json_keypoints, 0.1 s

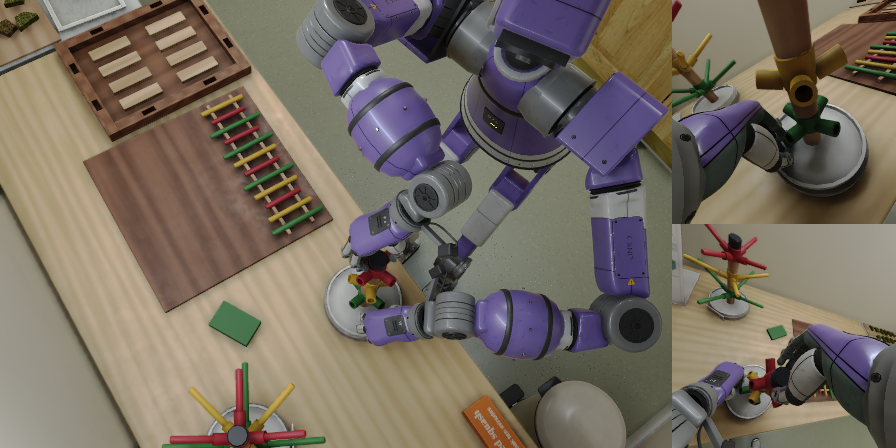R 462 64 266, -13 14 -98, 78 -60 -19, 36, tips 14 20 125, 24 71 125, 6 72 125, -10 41 58. L 475 114 42, -17 -20 -97, -85 52 4, 7, tips 15 -36 124, 24 -58 125, 6 -58 125, -10 -41 66. Base. Camera 817 237 1266, -32 -25 -92, -72 69 6
{"right": {"points": [477.2, 46.4, 383.7, 440.2, 80.5, 271.2, 483.7, 47.0, 260.6], "thumb": [13.6, 20.5, 124.6], "index": [24.2, 70.8, 125.2], "middle": [5.9, 71.8, 125.1], "ring": [-9.9, 41.5, 58.2]}, "left": {"points": [495.1, 137.1, 157.9, 463.7, 120.6, 42.4, 486.5, 106.7, 41.3], "thumb": [15.3, -36.2, 124.3], "index": [23.9, -57.5, 125.0], "middle": [6.2, -58.2, 125.1], "ring": [-9.9, -40.6, 66.3]}, "base": [0.0, 0.0, 0.000]}

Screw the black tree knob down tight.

{"right": {"points": [485.6, 57.6, 383.5, 434.6, 68.7, 271.6, 490.8, 61.2, 260.2], "thumb": [14.6, 19.8, 124.6], "index": [24.2, 72.8, 125.2], "middle": [5.9, 72.6, 125.1], "ring": [-9.9, 40.5, 64.2]}, "left": {"points": [494.9, 137.7, 145.3, 457.5, 124.0, 30.8, 487.0, 106.1, 28.5], "thumb": [15.2, -35.5, 124.3], "index": [23.5, -57.9, 125.2], "middle": [6.5, -73.2, 131.3], "ring": [-9.9, -40.6, 66.4]}, "base": [-0.1, 0.0, 0.000]}
